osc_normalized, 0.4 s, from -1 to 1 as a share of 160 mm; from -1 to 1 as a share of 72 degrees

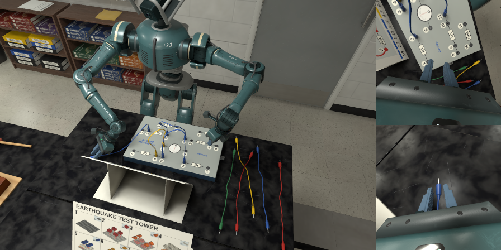R 575 -198 816, 48 -54 -69, -75 -67 1, 26. L 465 378 994, -16 -25 -96, -82 57 -1, 26. Base. Camera 1206 442 1883, -66 -16 -73, -26 97 2

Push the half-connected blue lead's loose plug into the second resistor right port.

[-0.001, -0.001, -0.002, -0.001, -0.002, 0.000, 1.00, 0.000, 0.000, 0.000, 0.000, 0.000, 0.000, 0.53, 0.000, 0.000, 0.000]
